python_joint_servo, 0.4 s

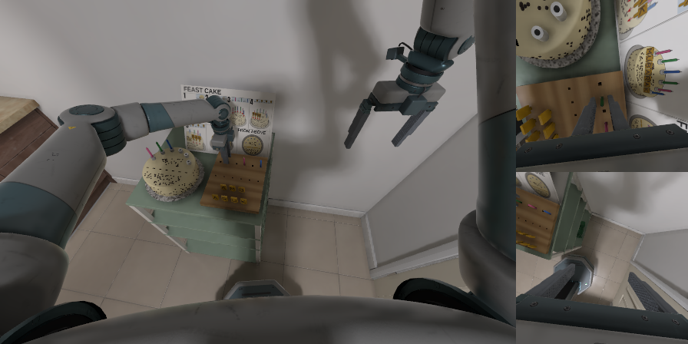R joints 141 -16 145 122 -129 -44 -63, 491 -348 333, -1 0 -100, 0 -100 0, 128. L joints 78 19 -100 72 83 -73 133, 691 102 58, 0 0 -100, 98 -22 0, 28. Torso joints 857. Base. Camera 130 -4 712, 59 -3 -81, -6 -100 0
right.servo_j([2.467, -0.284, 2.522, 2.122, -2.253, -0.772, -1.100])
right.gripper.move(0.128)
left.servo_j([1.360, 0.326, -1.744, 1.252, 1.447, -1.281, 2.313])
left.gripper.move(0.028)
torso.move(0.857)
base.move(0.000, 0.000, 0.000)

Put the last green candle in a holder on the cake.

left.servo_j([1.367, 0.330, -1.741, 1.262, 1.450, -1.288, 2.317])
left.gripper.move(0.000)
